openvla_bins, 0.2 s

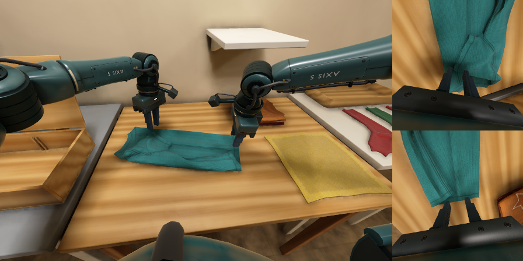R 127 23 483, -2 64 77, 2 -77 64, 34. L -160 -23 559, -5 82 57, -44 49 -75, 25. Base. Head -8 40. Camera 1187, 0 -76 -64

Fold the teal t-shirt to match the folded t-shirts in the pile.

128 128 128 128 128 128 80 126 132 119 131 123 122 52 128 128 128 128 128
